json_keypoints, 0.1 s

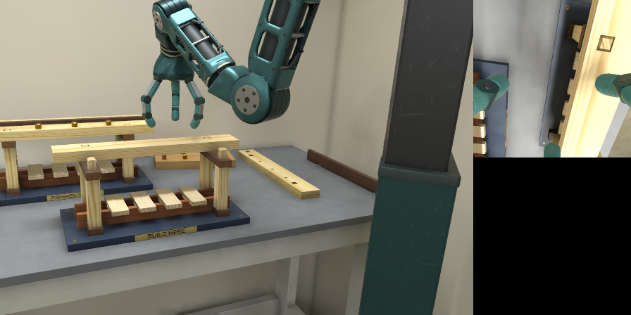R 404 -139 204, -1 2 -100, -40 92 2, 92, tips 0 -54 153, 47 27 152, -47 27 152. Base. Camera -77 783 425, 32 -91 -28, -94 -34 5
{"arm": {"points": [405.5, -141.4, 324.4, 426.5, -190.0, 203.2, 381.7, -87.9, 205.8], "thumb": [0.0, -53.9, 152.6], "index": [46.9, 27.1, 152.3], "middle": [-46.9, 27.1, 152.4]}, "base": [0.0, 0.0, 0.000]}

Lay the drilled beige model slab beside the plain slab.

{"arm": {"points": [395.8, -206.5, 316.8, 404.1, -261.1, 196.5, 386.3, -150.8, 197.1], "thumb": [0.0, -54.0, 152.6], "index": [46.7, 26.8, 153.0], "middle": [-46.8, 26.8, 153.2]}, "base": [-0.1, 0.0, -0.001]}
